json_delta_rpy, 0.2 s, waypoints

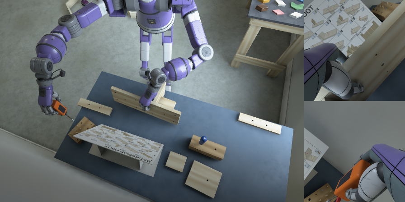R 719 -377 335, 3 0 -100, 99 -10 3, 35, tips 14 26 124, 21 76 125, 4 77 125, -12 73 121. L 581 26 118, 6 -2 -100, -84 53 -6, 11, tips 19 -33 125, 21 -62 126, 0 -56 124, -12 -53 120. Base. Camera 1024 199 1194, -40 -12 -91, -12 99 -8

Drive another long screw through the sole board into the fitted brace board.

{"right": {"position": {"x": -0.9, "y": 0.2, "z": 1.3}, "rotation": {"roll": 0.0, "pitch": -0.1, "yaw": 0.0}, "grip": 0.21, "thumb": {"thumb_x": 6.4, "thumb_y": 48.2, "thumb_z": -27.8}, "index": {"index_x": -0.8, "index_y": -31.5, "index_z": -10.5}, "middle": {"middle_x": 0.7, "middle_y": -18.0, "middle_z": -6.0}, "ring": {"ring_x": 1.3, "ring_y": -3.5, "ring_z": -1.0}}, "left": {"position": {"x": -3.9, "y": 1.8, "z": 34.4}, "rotation": {"roll": -3.2, "pitch": -9.0, "yaw": 1.3}, "grip": 0.00, "thumb": {"thumb_x": 3.1, "thumb_y": -51.2, "thumb_z": -34.1}, "index": {"index_x": -1.8, "index_y": 33.9, "index_z": -17.9}, "middle": {"middle_x": 4.0, "middle_y": 13.9, "middle_z": -7.7}, "ring": {"ring_x": 0.8, "ring_y": 4.1, "ring_z": -1.8}}, "base": {"forward": -0.2, "left": 0.4, "turn_left": 0.0}}
